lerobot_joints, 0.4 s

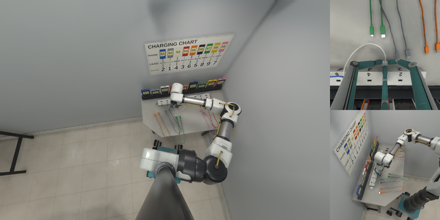R joints 74 25 -94 111 72 -86 8, 488 16 39, 0 0 -100, 17 98 0, 13, tips 0 -14 199, 11 7 199, -10 6 199. Torso joints 431. Base. Camera 39 6 1080, 35 7 -93, 20 -98 0
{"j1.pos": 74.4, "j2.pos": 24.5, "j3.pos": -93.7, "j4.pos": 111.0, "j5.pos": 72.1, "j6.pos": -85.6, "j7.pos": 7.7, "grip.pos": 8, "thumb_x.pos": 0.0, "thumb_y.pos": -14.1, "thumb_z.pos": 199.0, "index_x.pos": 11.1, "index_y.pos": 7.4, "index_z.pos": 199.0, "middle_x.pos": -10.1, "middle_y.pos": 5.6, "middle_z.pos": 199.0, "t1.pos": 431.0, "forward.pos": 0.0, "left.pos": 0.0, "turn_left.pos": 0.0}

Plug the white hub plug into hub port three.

{"j1.pos": 74.6, "j2.pos": 23.8, "j3.pos": -93.6, "j4.pos": 109.5, "j5.pos": 72.5, "j6.pos": -85.6, "j7.pos": 6.8, "grip.pos": 0, "thumb_x.pos": 0.0, "thumb_y.pos": -8.1, "thumb_z.pos": 197.0, "index_x.pos": 5.5, "index_y.pos": -0.6, "index_z.pos": 196.5, "middle_x.pos": -10.5, "middle_y.pos": 5.5, "middle_z.pos": 199.0, "t1.pos": 431.0, "forward.pos": 0.1, "left.pos": -0.1, "turn_left.pos": 0.0}
